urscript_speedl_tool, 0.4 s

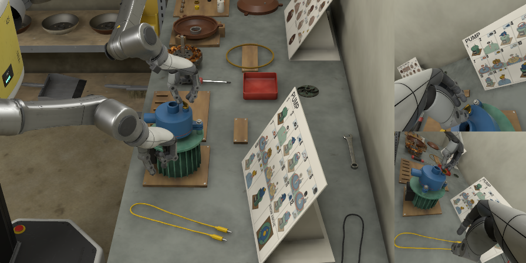R -140 1021 1251, 0 100 0, 75 0 66, 9, tips 16 32 134, 17 69 136, 7 47 81, -11 44 71. L -77 1002 1528, 1 100 -1, -90 0 -43, 15, tips 16 -35 134, 26 -67 136, 7 -66 136, -11 -43 72. Base. Camera 1246, -2 59 81, 100 4 0

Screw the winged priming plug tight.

speedl(in_tool([0.001, 0.001, -0.001, 0.00, 0.00, 0.00]), a=5) # right
rq_move(232) # right
set_thumb([0.000, 0.000, 0.000]) # right
set_index([0.000, 0.000, 0.000]) # right
set_middle([0.000, 0.000, 0.000]) # right
set_ring([0.000, 0.000, 0.000]) # right
speedl(in_tool([-0.002, -0.002, 0.017, 0.00, 0.00, 0.00]), a=5) # left
rq_move(238) # left
set_thumb([0.004, -0.013, 0.000]) # left
set_index([0.000, 0.017, 0.000]) # left
set_middle([0.000, 0.012, -0.001]) # left
set_ring([0.000, 0.000, 0.000]) # left
set_base([0.000, 0.000, 0.000])
